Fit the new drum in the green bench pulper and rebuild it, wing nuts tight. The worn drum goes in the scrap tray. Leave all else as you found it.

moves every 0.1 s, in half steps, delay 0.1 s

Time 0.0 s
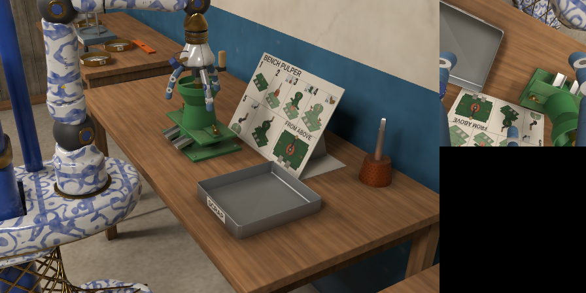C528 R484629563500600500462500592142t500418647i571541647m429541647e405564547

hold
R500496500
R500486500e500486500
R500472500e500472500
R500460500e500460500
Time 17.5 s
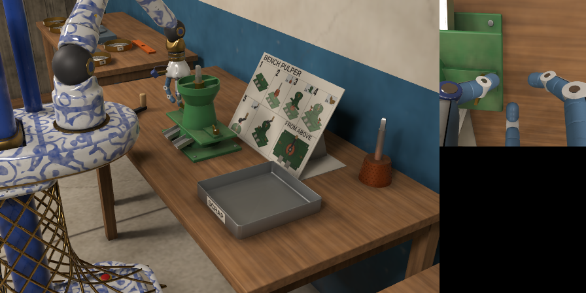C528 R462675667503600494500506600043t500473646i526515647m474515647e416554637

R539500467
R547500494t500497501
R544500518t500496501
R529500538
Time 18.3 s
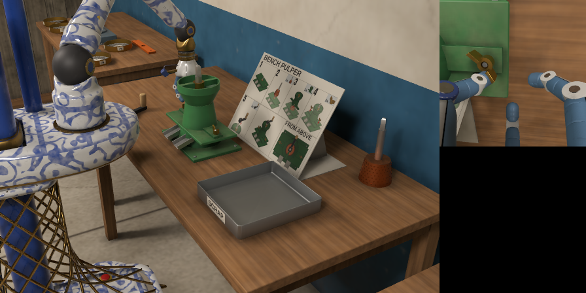C528 R470675671503600494500506600047t500465648i526515647m474515647e421558638

R454498481t500504499
R470500459
R492500450
R518500456t500497501
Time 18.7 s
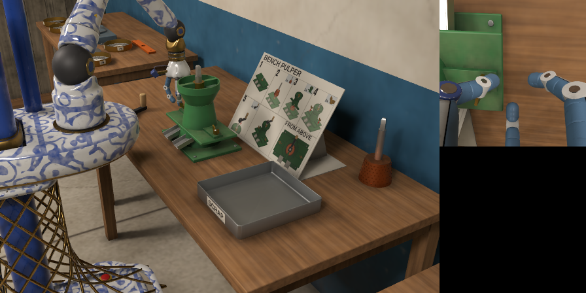C528 R462675667503600494500506600042t500473645i526515647m474515647e417554636

R539500469e518502496
R546498497t500496501
R539500516t500496501
R521502507t500498501
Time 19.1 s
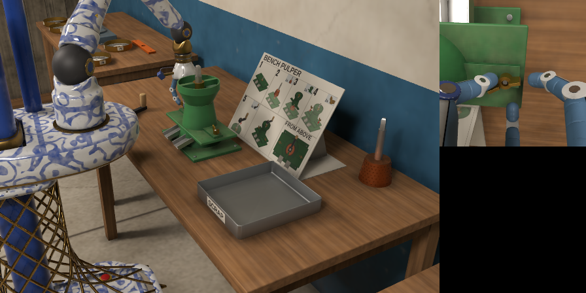C528 R470674663503600494500506600044t500470646i526515647m474515647e420554635

R500502489t500500501
R481502476t500501500
R475504476
R482502485
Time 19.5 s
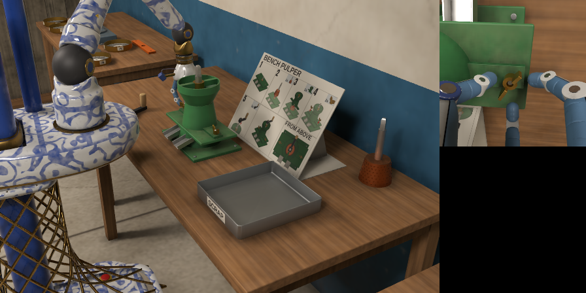C528 R469675661503600494500506600045t500469647i526515647m474515647e421554635

hold
hold
hold
R500500500t500506500i496497500m504498500
R500502500
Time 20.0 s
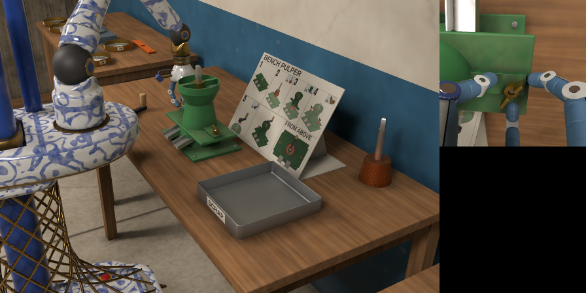C528 R467675660503600494500506600044t500470647i526515647m474515647e420553634

Rt500506500i496497500m504498500
Rt500506500i496498500m504498500
Rt500506500i496498500m504498500
Rt500506500i496498500m504498500
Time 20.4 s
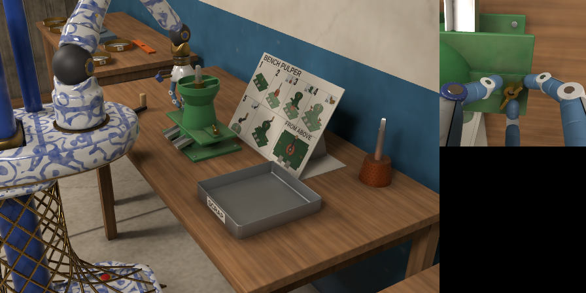C528 R467676660503600494500506600032t500478647i521512647m479512647e420553634

Rt500506500i500500499m504498500
Rt500506500i500500499m504498500
Rt500501500m504497500
Rm504497500
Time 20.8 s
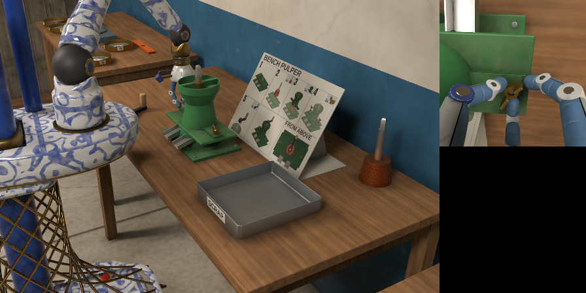C528 R467676660503600494500506600025t500483647i521512647m482510647e420553634

Ri500499500m504497500
Rm505498500
Rm505498500
R500500500500498500500t500504498i498499499m503499498
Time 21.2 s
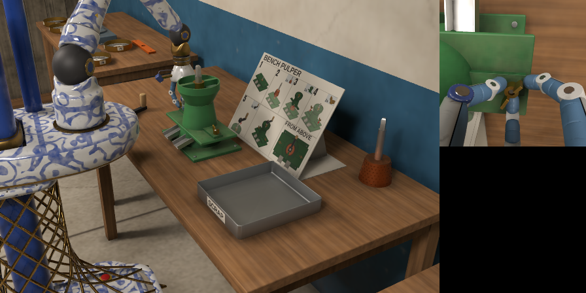C528 R467676660503600494500506600022t500483647i521512646m486507647e420553634

R498500499499486502500t500508497i493496497m506496496
R498500499499474502500t500511495i489494495m510494493
R500496500499470502500
R497492501499472502500m510492494
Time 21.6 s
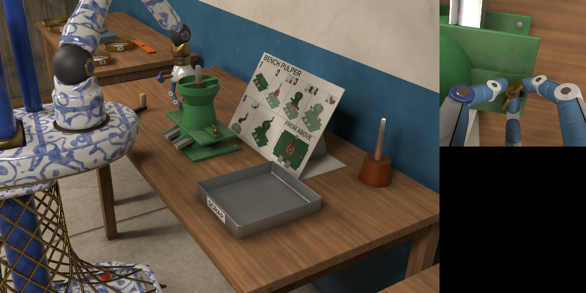C528 R468676659503600494491506599016t500485646i515509644m488507646e421552633

R497486501499480502500t500510495i496496498m511491493
R498480499500486500500
R498476499t500511495
R499476502i495496498m510491494
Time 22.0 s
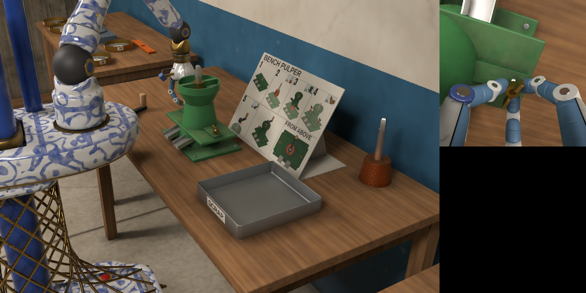C528 R467673659504600494474506596013t500485646i514508643m490507645e421551631

R502486501
R500496500
hold
Rt500510495i494496497m508490494
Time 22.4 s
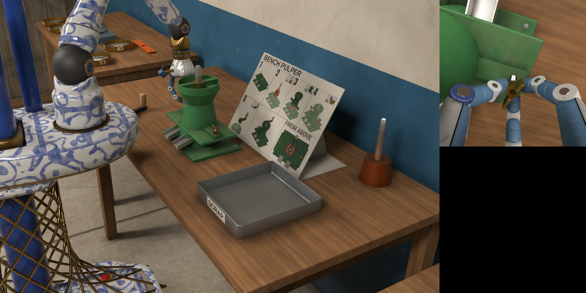C528 R467670660504600494474506596013t500486646i514508644m490507646e420549629

R499498502
R491496514
R479496529500502500500
R457504536500508500500
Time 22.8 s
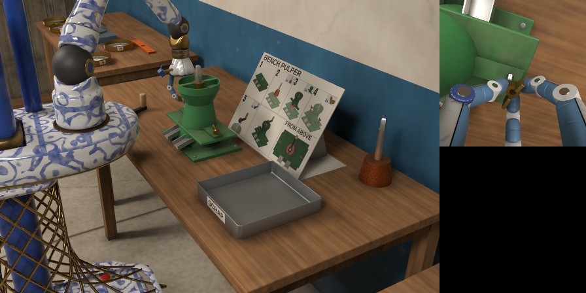C528 R466670662504600494474506596013t500485646i514509644m490506646e420549630

R437516533500514500500
R418534526500522500500e454514528
R408552520500528500500m508489494e449522535
R414570514500526500500
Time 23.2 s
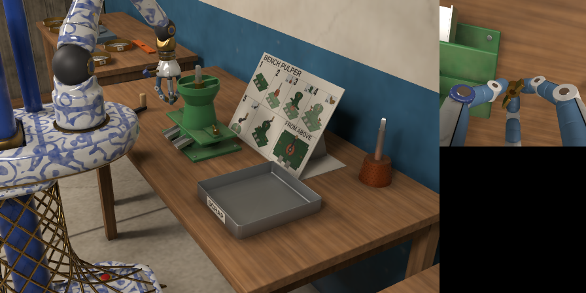C528 R454674667503600494484507599013t500485646i514509644m490506646e413551634

R432582507499520502500
R460576505499512502500
R480560501502506501500
R494542500
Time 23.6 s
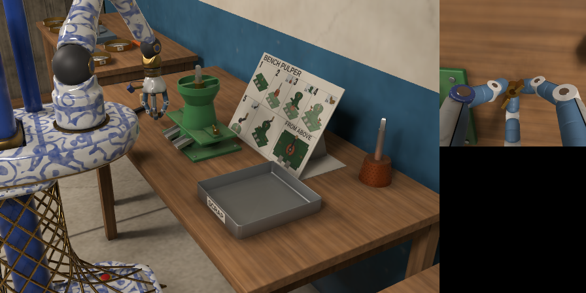C528 R440690670502600493499507600013t500485646i513509644m489506646e407559643

R498526499
R500512500t500511495i496495497
R500504500
hold
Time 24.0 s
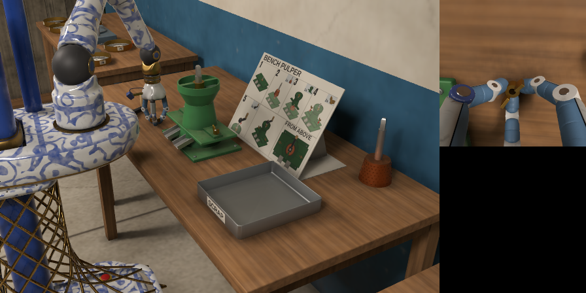C528 R439696670502600494500506600012t500485646i513508644m489505645e409563645

hold
Rt500505498i498498499m504495498
R500506500t500501500i500500501m501500500
Rt500499500i501500500m499500500
Rt500498500i501501500m498501500
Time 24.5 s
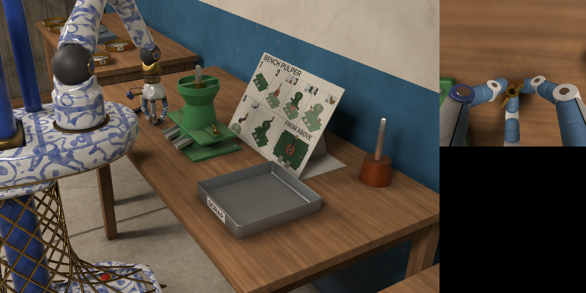C528 R439696670502600494500506600013t500485647i514508644m489505645e409563645

Rt500497500i502501499m497501500
R501502498t500496501i503501500m496502501
R501486498t500488501i511505502m487507502
R501466498t500482501i514508503m481511502
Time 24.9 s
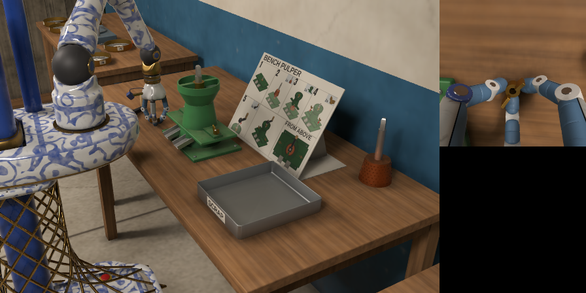C528 R439696670502600494500506600015t500484646i515510644m489506644e409563646

R501438498500502500500t500488500i511506502m486509501
R505420493500508500500t500496499i505503501m494504500
R516410480501524498500i500500501m500501500e475446453
R529406468501538498500t500501500i498499500e477446447
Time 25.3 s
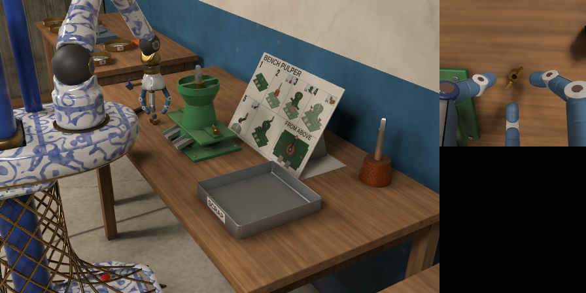C528 R439684669502600494503506600048t500468647i528516646m472515646e407555640

R534400459501548498500i498499500
R539394457501556498500
R540392455501558498500
R540392453501558498500
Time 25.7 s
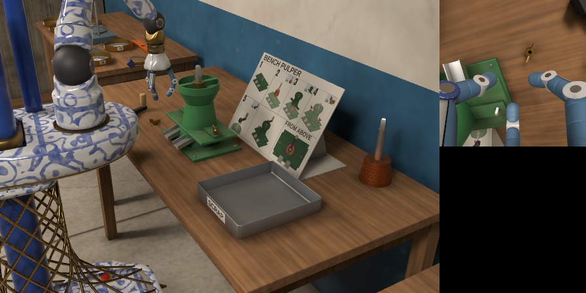C528 R446663662501600495535504593046t500469647i527515646m474515646e403543626

R544396448501562498500
R547400445501568496500e495466432
R554408439503576499500e497472437
R558420434503584499500
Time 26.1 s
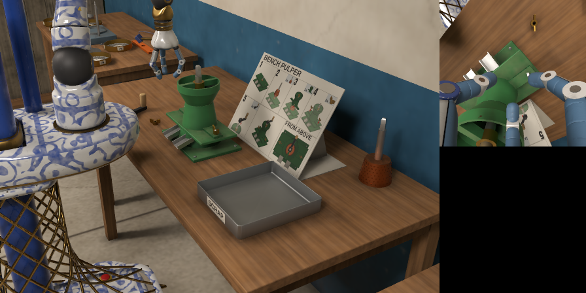C528 R455641651500600497573502568045t500469647i526515646m474515646e402534610

R562434429501588498500
R562448427500590500500
R562464427502590501500
R562480427502590501500e510504512
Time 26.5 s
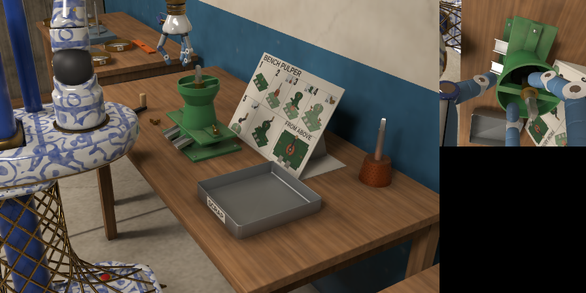C528 R465628638499600499598501521045t500469647i526515646m474515646e403531600

R560502428501588503500
R561522431499588502500
R562540429499588502500
R560554428501586503500
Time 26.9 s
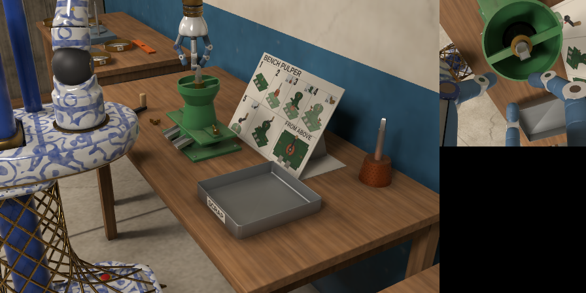C528 R480627621498600502586503448045t500469647i526515646m474515646e408533606

R557570429501584503500
R555582435499580502500
R547594445499568502500e587560548
R538602454501556503500e585564537
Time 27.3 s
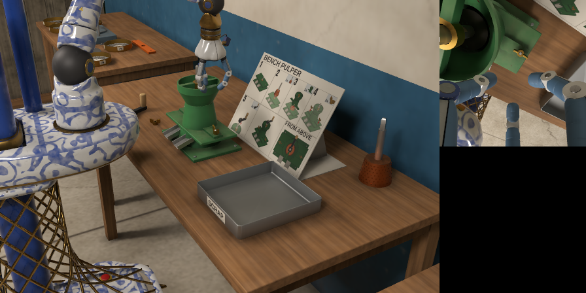C528 R491638608497600505545506411045t500469647i526515646m474515646e423542619

R527596467500542500500e570558525
R517582483500532500500
R498560512500520500500
R484542533500512500500
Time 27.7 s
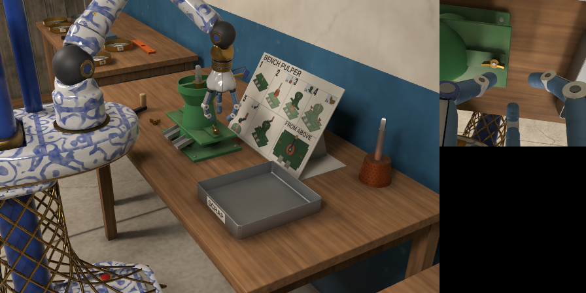C528 R499661599496600506505506400045t500469647i526515646m474515646e439555625

R479524539
R482512534
R489504519
hold
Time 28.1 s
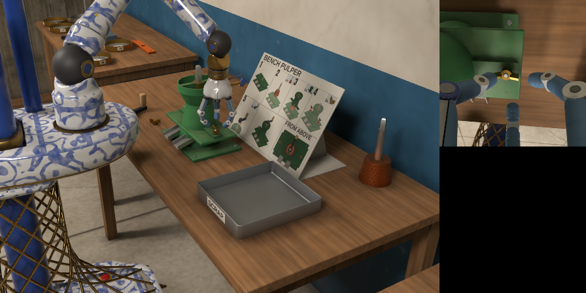C528 R496667605496600506499506400045t500469647i526515646m474515646e437557628

hold
R500500500
R502502501
R508508494
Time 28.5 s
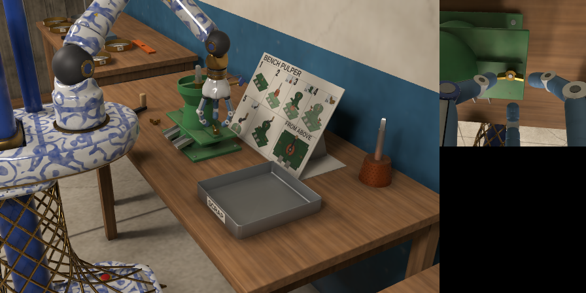C528 R495667607496600506500506400045t500469647i526515646m474515646e437557629

R515514488
R517524487
R514532490
R508530494
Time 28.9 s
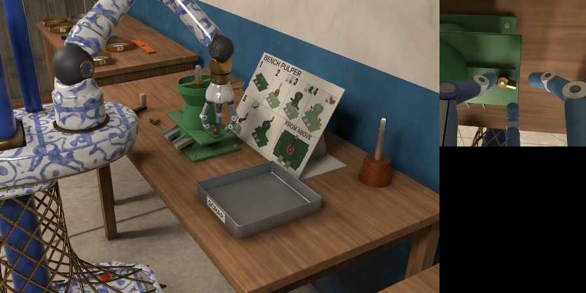C528 R498671605496600506500506400045t500469647i526515646m474515646e441559628

R501522498
R486512503
R475504506e484494509
R464500500
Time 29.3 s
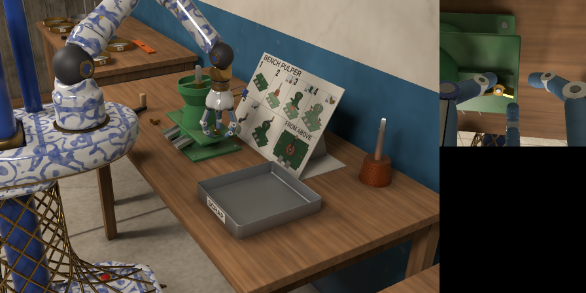C528 R498675605496600506500506400045t500469647i526515646m474515646e443562629

R459500485
R470498466t500501500
R491498454
R518500456
